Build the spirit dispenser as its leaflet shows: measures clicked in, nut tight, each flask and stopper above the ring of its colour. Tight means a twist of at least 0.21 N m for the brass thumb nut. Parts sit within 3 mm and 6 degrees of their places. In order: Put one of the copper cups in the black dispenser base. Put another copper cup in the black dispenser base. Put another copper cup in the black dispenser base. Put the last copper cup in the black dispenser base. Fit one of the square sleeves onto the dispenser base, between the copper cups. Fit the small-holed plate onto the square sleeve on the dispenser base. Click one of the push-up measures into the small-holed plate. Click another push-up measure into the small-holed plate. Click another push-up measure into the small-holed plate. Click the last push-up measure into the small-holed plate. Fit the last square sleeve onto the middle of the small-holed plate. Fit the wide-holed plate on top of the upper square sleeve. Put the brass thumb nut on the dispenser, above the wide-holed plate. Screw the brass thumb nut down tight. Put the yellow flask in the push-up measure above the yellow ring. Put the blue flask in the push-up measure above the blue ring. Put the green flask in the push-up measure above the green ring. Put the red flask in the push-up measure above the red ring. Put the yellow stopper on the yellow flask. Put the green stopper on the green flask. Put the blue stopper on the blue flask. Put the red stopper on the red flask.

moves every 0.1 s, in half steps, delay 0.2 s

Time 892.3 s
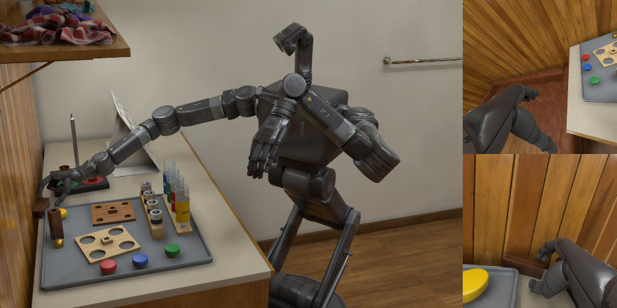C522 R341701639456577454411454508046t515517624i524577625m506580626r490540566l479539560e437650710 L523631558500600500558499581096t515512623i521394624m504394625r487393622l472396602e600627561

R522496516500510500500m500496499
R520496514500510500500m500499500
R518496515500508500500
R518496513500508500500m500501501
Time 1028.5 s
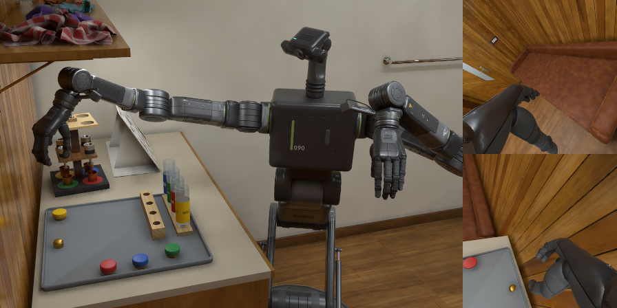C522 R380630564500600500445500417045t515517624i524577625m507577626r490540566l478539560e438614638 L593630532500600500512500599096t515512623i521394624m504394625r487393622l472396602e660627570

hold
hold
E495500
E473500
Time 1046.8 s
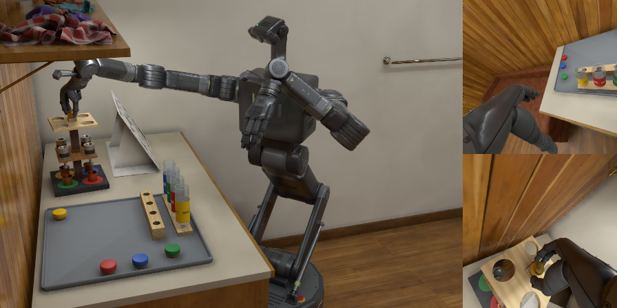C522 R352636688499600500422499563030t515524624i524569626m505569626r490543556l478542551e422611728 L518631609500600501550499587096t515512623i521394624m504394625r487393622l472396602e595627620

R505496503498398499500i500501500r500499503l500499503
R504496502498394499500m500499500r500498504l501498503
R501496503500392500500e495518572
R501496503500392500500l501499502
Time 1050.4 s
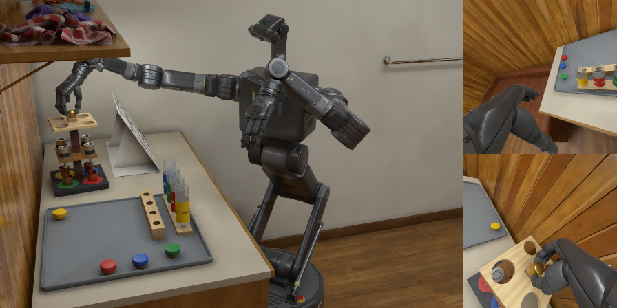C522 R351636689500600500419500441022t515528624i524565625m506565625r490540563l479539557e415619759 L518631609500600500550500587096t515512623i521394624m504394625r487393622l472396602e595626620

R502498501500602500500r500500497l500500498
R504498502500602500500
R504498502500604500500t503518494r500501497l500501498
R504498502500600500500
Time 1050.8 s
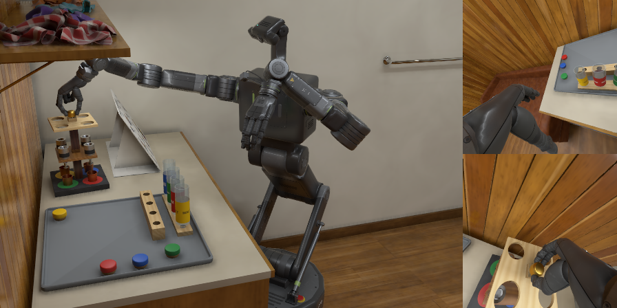C522 R351636688500600500400500498022t515527624i524564625m505564625r490540560l479539554e415616752 L518631609500600501550499587096t515512623i521394624m504394625r487393622l472396602e595626620

R504496500502580501500
R506496501502556501500t502518495m500492497r499501499l500501499
R505496503500530500500
hold
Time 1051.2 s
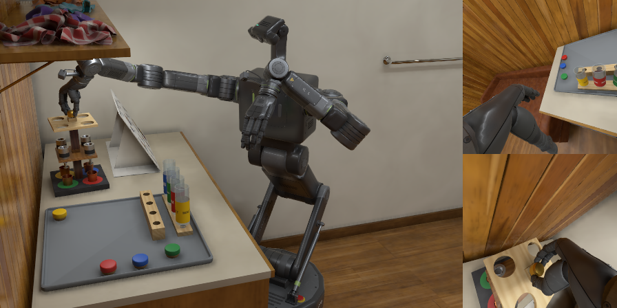C522 R351636689499600500420500559022t515527624i524564625m505564625r490541557l479540552e420612732 L518631609500600500550499587096t515512623i521394624m504394625r487393622l472396602e595626620

Rt501516496i499492498m501493497r500501499l500501499
Rt501512497i499494498m501495498
Rr500501499
hold
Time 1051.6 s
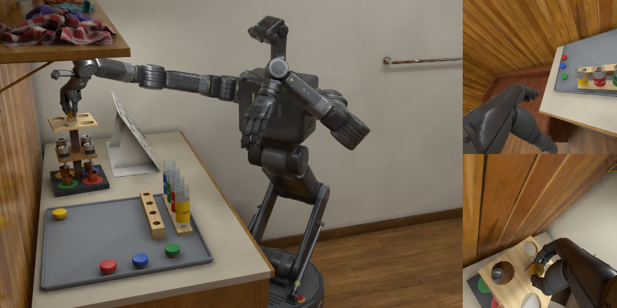C522 R351636689499600500428500570022t515527624i524564625m506564625r490542557l478541551e422611727 L518631609500600500550499587096t515512623i521394624m504394625r487393622l472396602e595626620

Rt500509498i499495499m500496498
R504496500500498500500t500503500i500498500m500499500
R505496498t500499500i500501500m500501500
R505498498500498500500t500499500i500501500m500501500
R504498500500494500500t500498500i500502500m500502500
R504498500500480500500t500497500i500502500m500502500e488498532
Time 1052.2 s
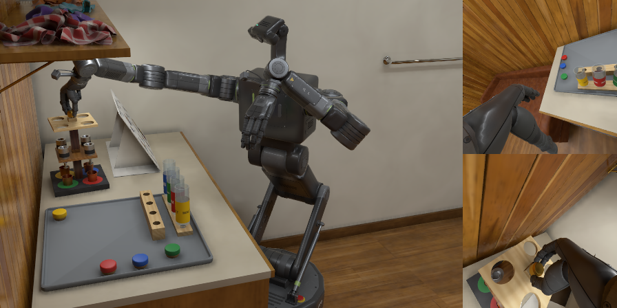C522 R351636689500600500428500569024t516526624i524565625m506565625r490543556l478542551e422611727 L518631609500600500550500587096t515512623i521394624m504394625r487393622l472396602e595626620

R504498500500462500500t500497500i500503500m500503500
R504496502500436500500
R503498504498414499500
R503498504498400499500
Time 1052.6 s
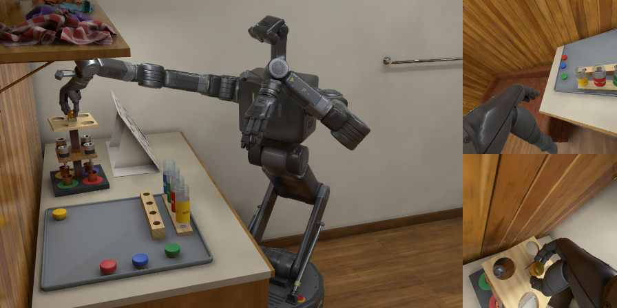C522 R352636688500600500419499559030t515523624i524568625m506568625r490543556l478542551e420611733 L518631609500600501550499587096t515512623i521394624m504394625r487393622l472396602e595626620

R503498504500396500500i500501500m500502500r500498504l500498504
R504496502500396500500r500499504l500499503
R503496499498396499500r500500505l501498506
R503496499498396499500r500499505l501500503
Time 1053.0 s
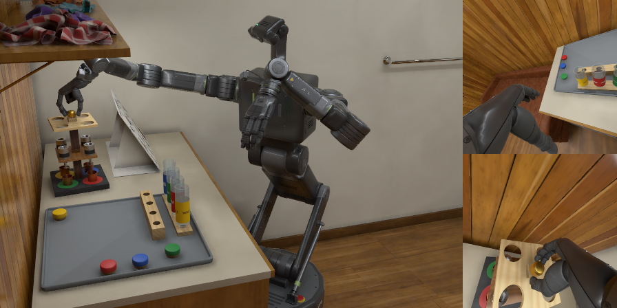C522 R352637689500600500400500499032t515522624i524570625m506570625r490542557l478541551e415616752 L518631609500600500550500587096t515512623i521394624m504394625r487393622l472396602e595626620

R502496501498396499500i499501500r500499505l500500503e499504515
R501496503498396499500r500499503l500500502
R502494501497400501500r500500502
R503496499497420501500
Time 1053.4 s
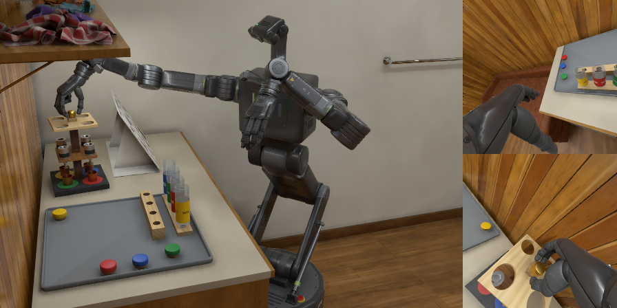C522 R352636689500600501426501433034t515522624i524571625m506571625r490540564l478540557e415619760 L518631609500600501550499587096t515512623i521394624m504394625r487393622l472396602e595626620

R503496499499444502500r500500501l500500501
R504496500499470502500
R504496502500488500500
Rl501499501
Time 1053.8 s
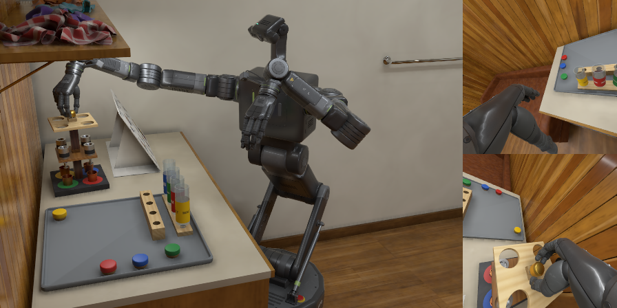C522 R351636688500600500473500404034t515522624i523571625m506571625r490540566l478540558e416616751 L518631609500600501550499587096t515512623i521394624m504394625r487393622l472396602e596626620

R504498502500500500500
hold
hold
hold
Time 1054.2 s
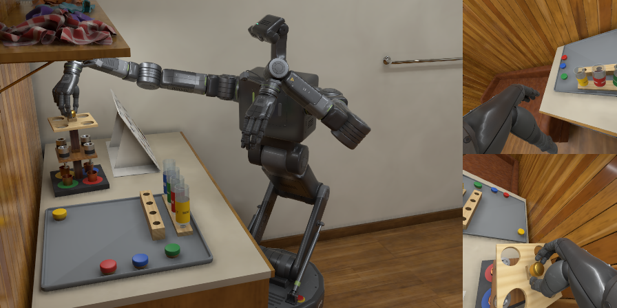C522 R352636689500600500478500402034t515522624i523571625m506571625r490540566l479539560e416615749 L518631609500600500550500587096t515512623i521394624m504394625r487393622l472396602e596626620

R502496501t500504500i500495500m500495500
R503496499500502500500
R503496499500504500500t500504500i500495500m500495500
Rt499500500i500495500m500495500
Rt500499500i500495500m500495500
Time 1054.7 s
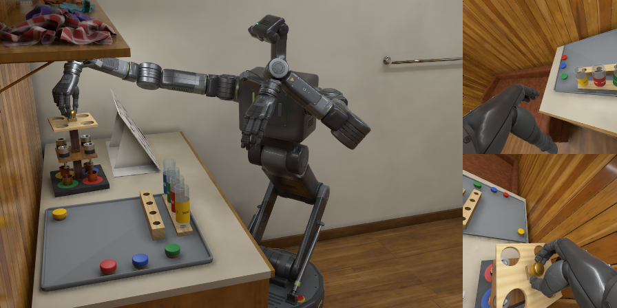C522 R351636688500600500478500403028t515525624i523568626m506568625r490540566l479539560e416615749 L518631609500600500550500587096t515512623i521394624m504394625r487393622l472396602e596626620

R504498502500502500500i500497500m500499500
R504498502500504500500t501509499i500497499m500497499r500500499l500500499
R504498502500506500500t502518496i499494498m499494497r500500497l500500497
R504496502500518500500t502523494i499491497m499490496l501500497
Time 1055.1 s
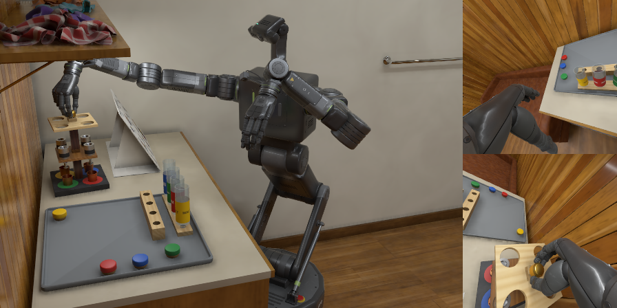C522 R351636688500600500476500403025t515523624i524564626m506564626r490540566l479539560e416616749 L518631609500600501550499587096t515512623i521394624m504394625r487393622l472396602e596626620

R504496502502536501500r500500497
R502496501502564501500t502522493i498489496m500489495r500500497l501501497
R502498501500586500500e499508549 Le498498499
R504498502499598502500m500489496r500500497l500500498 Le494506499
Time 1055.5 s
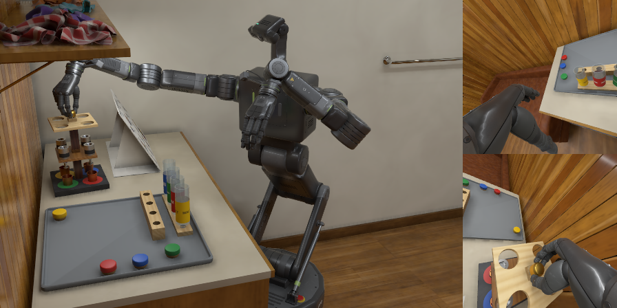C522 R351636688500600500459500409022t515527624i524563625m506564625r490540563l479539556e415618756 L518631609500600501550499587096t515512623i521394624m504394625r487393622l472396602e596626620

R504496502499602502500r500500497l500500498
R502496501500604500500
R502498501500604500500
R502498501500602500500r500501498l500501498
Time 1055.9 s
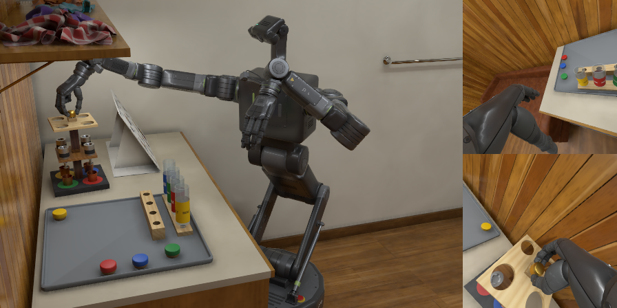C522 R351636688500600500416500446021t515528624i524564625m506564625r490540560l479540554e415618760 L518631609500600501550499587096t515512623i521394624m504394625r487393622l472396602e595627620

R504496502500602500500
R504496502500602500500e518472403
R504496502500598500500r499501499l500501499
R504496502501578503500
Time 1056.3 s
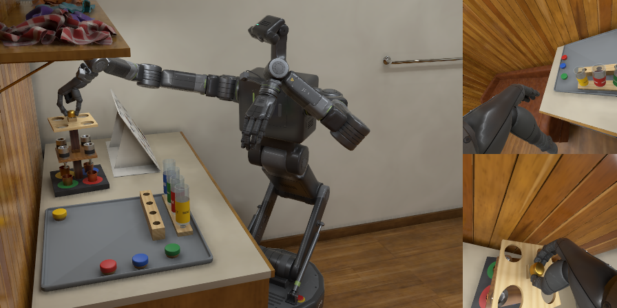C522 R351636688500600500403500523021t515527624i524564625m506564625r490541557l479541551e417614743 L518631609500600501550499587096t515512623i521394624m504394625r487393622l472396602e595627620

R505496503502554501500
R505496503500528500500r500502499
hold
hold
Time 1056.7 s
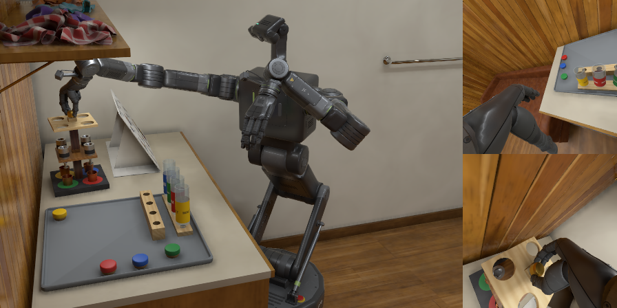C522 R351636689500600500425500567021t516527624i524564625m506564625r490541556l478542551e422610728 L518631609500600501550499587096t515512623i521394624m504394625r487393622l472396602e595627620

Rt501516496i499491498m500491497
R504496500t500505499i500497499m500497499
R505496498500498500500t500499500i500501500m500501500r500499500
R505496498500494500500t500499500m500501500
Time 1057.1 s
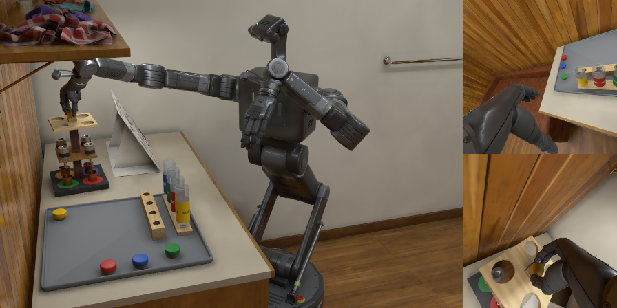C522 R351636689500600500426500568022t516527624i524564625m506564625r490543556l478542550e422610728 L518631609500600500550500587096t515512623i521394624m504394625r487393622l472396602e595626620

R504496500500480500500t500498500i499502500m500502500
R504498500500462500500t500498500i499502500m500502500
R504498502500434500500t500496500i500505500m500506500r500500502l500499501
R504498502500412500500t499497500m500506499r500499504l500499503e475518602
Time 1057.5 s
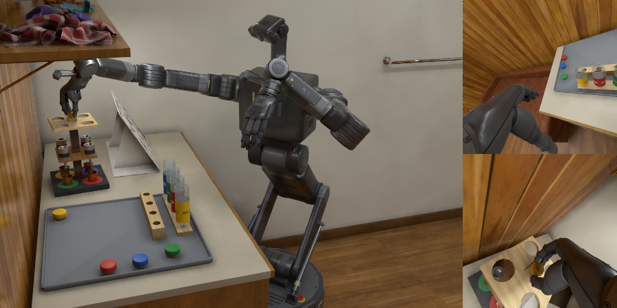C522 R351636688500600500423500564026t516525624i524566626m506566626r490542556l478542550e421611730 L518631609500600500550500587096t515512623i521394624m504394625r487393622l472396602e595627620

R503498504500400500500m500504499r500498507l501498506
R504498502498398499500m500500499r500499506
R504492500498398499500m500499500l500500502
R504496502498396499500r500500502l500500502
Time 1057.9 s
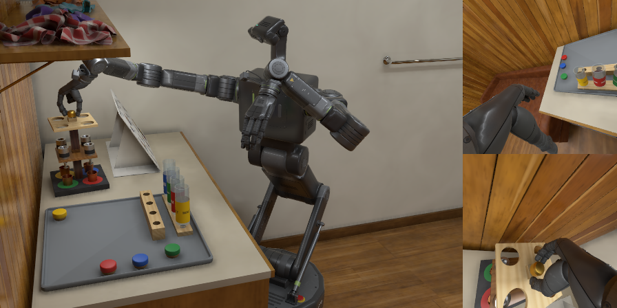C522 R351637689500600501401500514035t515522624i524571626m506573625r490541560l478540554e416615748 L518631609500600501550499587096t515512623i521394624m504394625r487393622l472396602e595627619

R504496502498396499500r500500502
R502496501497396501500r500500502e500504516
R502496501497396501500r500500502l500500502
R500496500497402501500
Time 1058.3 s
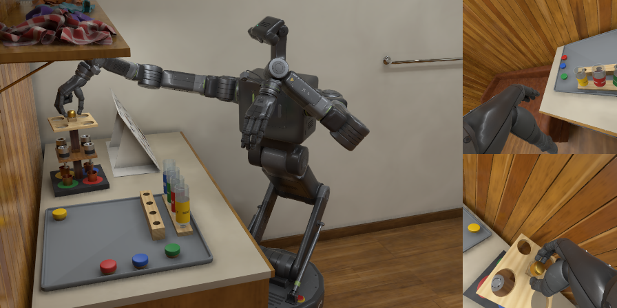C522 R352636689500600501415501447035t515522624i524571626m506572625r490540564l478539557e415619759 L518631609500600500550500587096t515512623i521394624m504394625r487393622l472396602e595627619

R502498501498420499500
R503496499500444500500l501500501
R504496500499470502500
hold
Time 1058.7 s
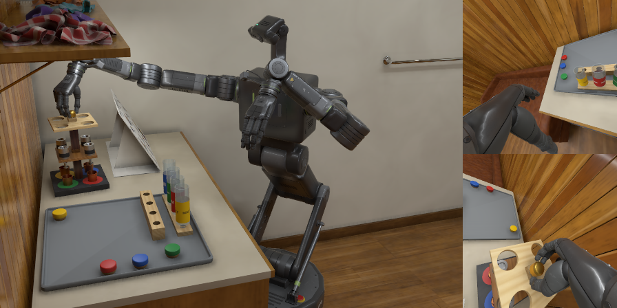C522 R351636689500600500466500406035t515522624i524571626m506572625r490540566l478539559e415617753 L518631609500600500550500587096t515512623i521394624m504394625r487393622l472396602e595627620

hold
R503496504500500500500
hold
hold
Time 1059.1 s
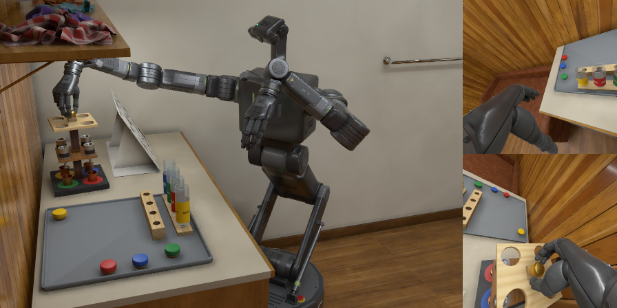C522 R352636689500600499479499402035t515522624i524571626m506572625r490540566l479539560e416615750 L518631609500600500550500587096t515512623i521394624m504394625r487393622l472396602e595627620

hold
R503496499t500505500i500494500m500495500
R503496499500502500500
R503498499500504500500t500505500i500494500m500495500
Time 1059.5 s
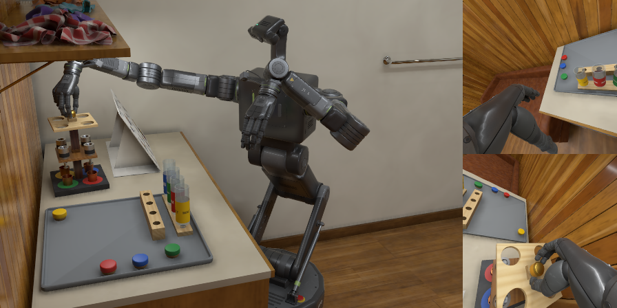C522 R351636689500600500479500402035t515522624i524571626m506572625r490540566l479539560e416615749 L518631609500600501550499587096t515512623i521394624m504394625r487393622l472396602e595627620

R504498500t500499500i500494500m500495500
R504498500500502500500i500494500m500495500
R504498500500502500500t500502500i499498500m499500500
R504498502500504500500t501511498i499496499m500498499r500500499l500500499
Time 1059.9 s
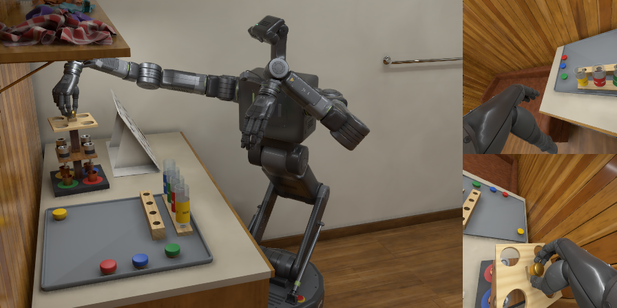C522 R351636688500600500477500403025t515525625i524565626m506566625r490540566l479539560e416615749 L518631609500600500550500587096t515512623i521394624m504394625r487393622l472396602e595627620

R503496504500506500500t502520495i499494497m500495497r500500497l500500497
R504496502500518500500t503524493i498490496m500491496
R503496499500536500500t503521493i498489496r500500497l501500497
R502496501502564501500t502522493i498488496m499490496r500500497l501501498
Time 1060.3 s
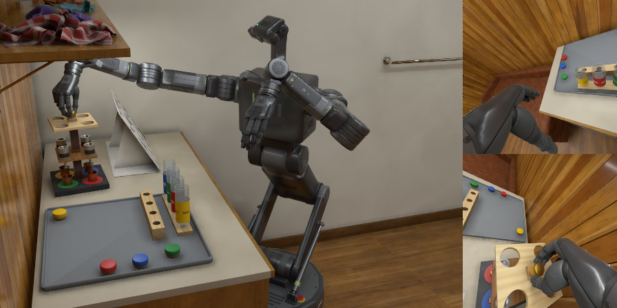C522 R351636688500600500475500403023t515527624i524564626m506565625r490540565l479539559e416616750 L518631609500600501550499587096t515512623i521394624m504394625r487393622l472396602e595627620

R502496501502586501500r500500497l501501498e500508547
R502496501499598502500r500500497l500500498
R502496501497602501500
R502498501500602500500r500500497l500500498
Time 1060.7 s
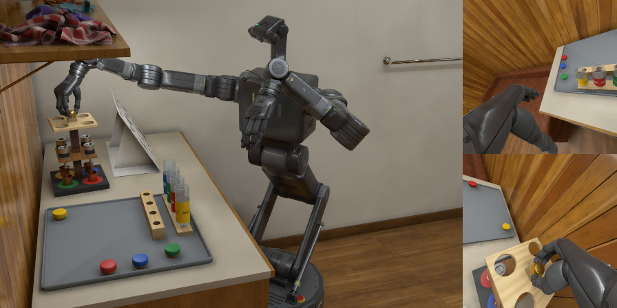C522 R351636688500600501440501420021t515528624i524563625m506564625r490540561l479540555e415618758 L518631609500600501550499587096t515512623i521394624m504394625r487393622l472396602e595627620

R502496501500602500500e504480454
R502496501500604500500
R503496504500602500500r500501498l500501498
R503496504500604500500
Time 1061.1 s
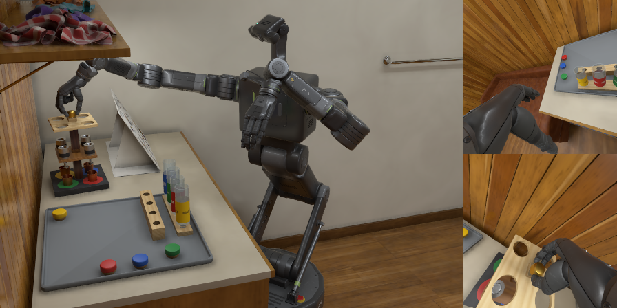C522 R351637688500600500402500478021t514528624i524563625m505564625r490540558l479540553e415617756 L518631609500600500550500587096t515512623i521394624m504394625r487393622l472396602e595627620

R503496504502598501500
R505496503502580501500t503522493r499502499l500501500
R505496503502556501500
R505496503500530500500
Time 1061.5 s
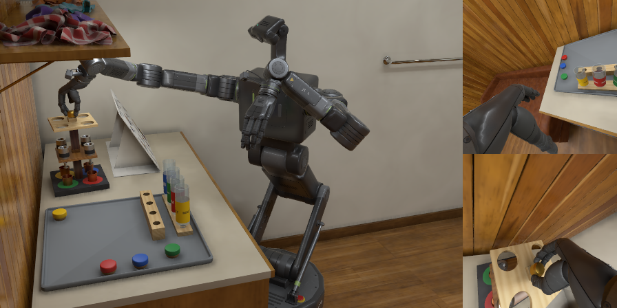C522 R351637688500600499411500546021t514527624i524563625m505564625r491541557l479541551e418613738 L518631609500600501550499587096t515512623i521394624m504394625r487393622l472396602e595627620

hold
hold
hold
hold
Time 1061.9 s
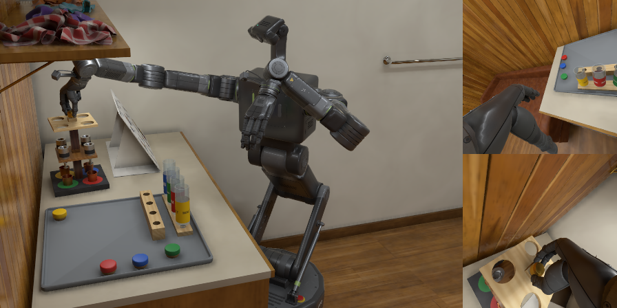C522 R351637688500600500427500568021t515528624i524563625m505564625r490543556l478542551e422611728 L518631609500600500550499587096t515512623i521394624m504394625r487393622l472396602e595627620

Rt501511497i499494498m500495498
R506496501500496500500t500499500i500499500m500499500
Ri500501500m500501500
R506496501500492500500t500499500i500501500m500502500
R505496498500480500500t500499500i500502500m500502500
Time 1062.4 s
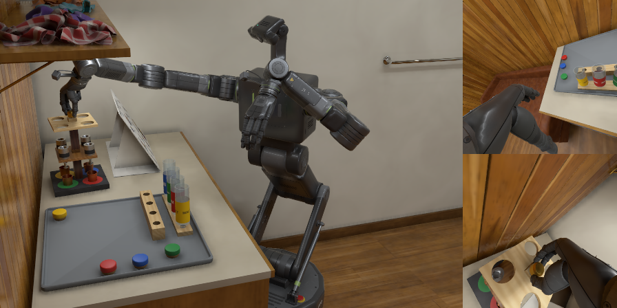C522 R351636689500600500426500567023t515526624i525564626m506565625r490543556l478542551e422611728 L518631609500600500550500587096t515512623i521394624m504394625r487393622l472396602e595627620

R504498500500462500500t500498500i499502500m500503500e480506550
R504498502500436500500t500496500i499506499m500505500r500500503l500498502
R504498502498412499500i499506499r500499504l500499502
R504498502498400499500t500498500i499504500m501502500r500497504l501498505
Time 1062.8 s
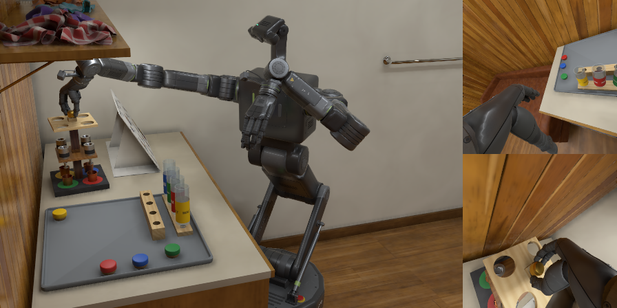C522 R352636688500600500415500553028t515524624i525567626m506568625r490543556l478542551e420612734 L518631609500600501550499587096t515512623i521394624m504394625r487393622l472396602e595627620

R504496502498396499500i500501500r500498505l500500504e489516592
R502496501500396500500i500499500r500499505l500499502
R503496499498398499500i500499500r500500504l500500502
R503496499497396501500t500501500
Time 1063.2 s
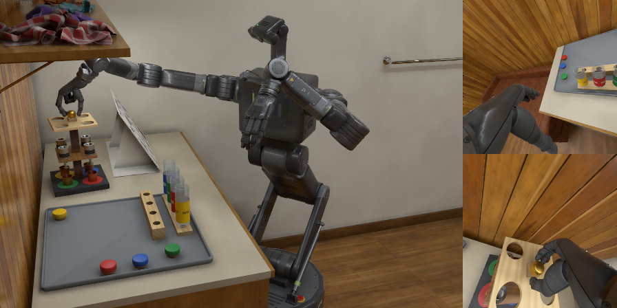C522 R352637689500600501401500488035t515522624i524572625m506571625r490540562l478540556e416616753 L518631609500600501550499587096t515512623i521394624m504394625r487393622l472396602e595627620

R502496501497398501500r500500502
R501494503497398501500l501500502
R503494499498402499500
R503496499497420501500
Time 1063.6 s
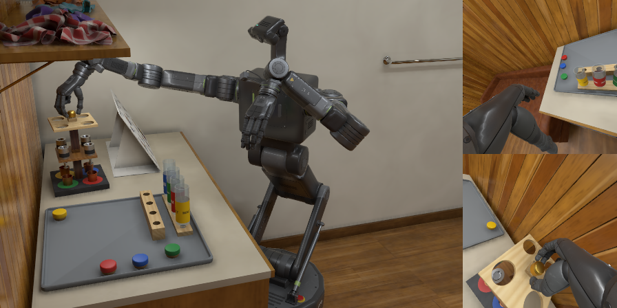C522 R351637689500600501439501421034t515522624i524571625m507571625r490540566l478540558e415618759 L518631609500600500550500587096t515512623i521394624m504394625r487393622l472396602e595627619

R504496497497442501500l500499501
R504496502499470502500
hold
hold
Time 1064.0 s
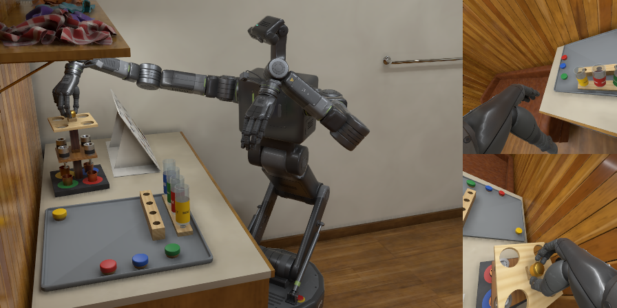C522 R351636688500600499476499403034t515523624i524571625m507571625r490540566l479539560e415616751 L518631609500600501550499587096t515512623i521394624m504394625r487393622l472396602e595627619

R504498502500500500500
hold
hold
R503496499t500505500i500495500m500496500
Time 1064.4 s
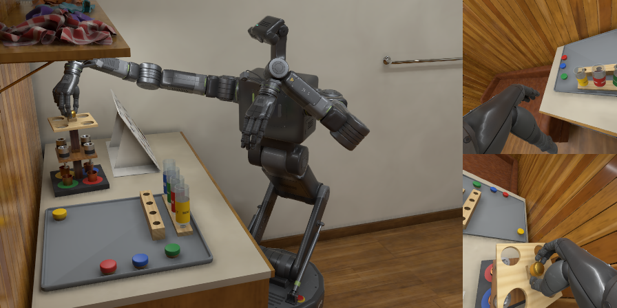C522 R351636689500600499478499403034t515523624i524571625m507571625r490540566l478539560e416616750 L518631609500600500550500587096t515512623i521394624m504394625r487393622l472396602e595627619

R503496499500502500500
Rt500505500i500495500m500496500
R502496501500504500500t500499500i500495500m500496500
Ri500495500m500496500
